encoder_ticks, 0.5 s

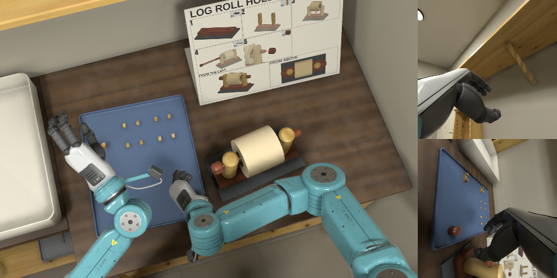R joints 59 15 -79 111 7 -106 44, 458 -55 130, 22 -48 -85, 92 38 2, 46, tips 15 17 124, 21 77 125, 4 77 125. L joints 58 24 -59 108 -46 -78 100, 623 128 407, 97 -4 -24, -23 -45 -86, 46, tips 16 -16 124, 21 -77 126, 4 -77 125. Torso joints 351. Base. Camera 163 67 1370, 30 -16 -94, -46 -89 0
2722,2215,1145,3315,2133,837,2545,46,15,17,124,21,77,125,4,77,125,2713,2320,1375,3275,1528,1166,3187,46,16,-16,124,21,-77,126,4,-77,125,351,0,0,2048

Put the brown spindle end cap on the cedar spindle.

2689,2076,984,3111,2004,882,2523,46,15,17,124,21,77,125,4,77,125,2717,2317,1381,3268,1523,1165,3188,47,15,-15,125,21,-77,126,4,-77,125,351,0,0,2048
